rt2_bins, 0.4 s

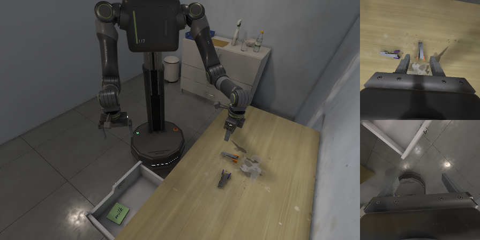R 560 -213 286, 0 0 -100, 0 -100 0, 110. L 647 302 304, 0 0 -100, -73 68 0, 50. Camera 1179 -63 900, -74 17 -66, 18 98 5

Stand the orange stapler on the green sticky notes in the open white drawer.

0 128 128 100 128 128 128 0 128 128 99 128 128 128 139
